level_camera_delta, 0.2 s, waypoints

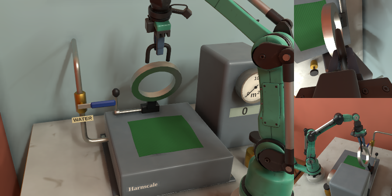R 32 220 748, 0 94 34, -24 -33 91, 12. Camera 550, 0 44 90, 100 0 0

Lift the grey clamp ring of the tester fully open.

R499499504501500500534
